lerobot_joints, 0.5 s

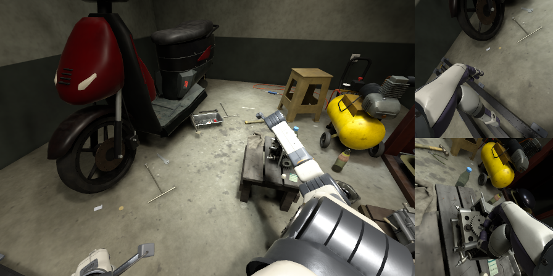R joints 4 54 27 70 5 -85 65, 352 -808 338, -2 -9 -100, -19 -98 9, 1, tips 17 35 106, 18 58 108, 7 43 74, -10 40 66, -22 39 60. L joints 2 -6 -42 131 -28 -105 27, 382 11 347, 0 0 -100, -100 0 0, 96, tips 15 12 123, 21 -106 124, 4 -106 125, -13 -107 122, -28 -104 102. Torso joints 161. Base. Camera 113 -60 888, 58 -56 -59, -69 -72 0
{"right_j1.pos": 4.2, "right_j2.pos": 53.7, "right_j3.pos": 27.4, "right_j4.pos": 70.4, "right_j5.pos": 5.4, "right_j6.pos": -85.2, "right_j7.pos": 65.4, "right_grip.pos": 1, "right_thumb_x.pos": 17.1, "right_thumb_y.pos": 34.9, "right_thumb_z.pos": 105.7, "right_index_x.pos": 18.3, "right_index_y.pos": 58.5, "right_index_z.pos": 107.8, "right_middle_x.pos": 6.5, "right_middle_y.pos": 43.0, "right_middle_z.pos": 74.1, "right_ring_x.pos": -9.9, "right_ring_y.pos": 40.1, "right_ring_z.pos": 65.9, "right_little_x.pos": -21.6, "right_little_y.pos": 38.9, "right_little_z.pos": 60.0, "left_j1.pos": 2.0, "left_j2.pos": -5.7, "left_j3.pos": -42.4, "left_j4.pos": 130.9, "left_j5.pos": -27.5, "left_j6.pos": -104.8, "left_j7.pos": 27.2, "left_grip.pos": 100, "left_thumb_x.pos": 15.1, "left_thumb_y.pos": 12.0, "left_thumb_z.pos": 123.1, "left_index_x.pos": 21.1, "left_index_y.pos": -105.7, "left_index_z.pos": 124.2, "left_middle_x.pos": 4.0, "left_middle_y.pos": -106.2, "left_middle_z.pos": 125.3, "left_ring_x.pos": -12.6, "left_ring_y.pos": -106.9, "left_ring_z.pos": 121.5, "left_little_x.pos": -28.2, "left_little_y.pos": -104.4, "left_little_z.pos": 102.2, "t1.pos": 160.5, "forward.pos": 0.0, "left.pos": 0.0, "turn_left.pos": 0.0}

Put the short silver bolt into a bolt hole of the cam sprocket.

{"right_j1.pos": 4.3, "right_j2.pos": 53.7, "right_j3.pos": 27.3, "right_j4.pos": 70.2, "right_j5.pos": 5.4, "right_j6.pos": -85.0, "right_j7.pos": 65.4, "right_grip.pos": 0, "right_thumb_x.pos": 18.1, "right_thumb_y.pos": 36.5, "right_thumb_z.pos": 105.0, "right_index_x.pos": 19.3, "right_index_y.pos": 54.8, "right_index_z.pos": 106.1, "right_middle_x.pos": 6.6, "right_middle_y.pos": 43.0, "right_middle_z.pos": 71.1, "right_ring_x.pos": -9.9, "right_ring_y.pos": 40.1, "right_ring_z.pos": 62.9, "right_little_x.pos": -20.6, "right_little_y.pos": 38.9, "right_little_z.pos": 57.0, "left_j1.pos": 2.0, "left_j2.pos": -5.7, "left_j3.pos": -42.4, "left_j4.pos": 130.9, "left_j5.pos": -27.5, "left_j6.pos": -104.8, "left_j7.pos": 27.2, "left_grip.pos": 100, "left_thumb_x.pos": 15.1, "left_thumb_y.pos": 12.0, "left_thumb_z.pos": 123.1, "left_index_x.pos": 21.1, "left_index_y.pos": -105.7, "left_index_z.pos": 124.2, "left_middle_x.pos": 4.0, "left_middle_y.pos": -106.2, "left_middle_z.pos": 125.3, "left_ring_x.pos": -12.6, "left_ring_y.pos": -106.9, "left_ring_z.pos": 121.5, "left_little_x.pos": -28.2, "left_little_y.pos": -104.4, "left_little_z.pos": 102.2, "t1.pos": 160.5, "forward.pos": 0.0, "left.pos": 0.1, "turn_left.pos": 0.0}
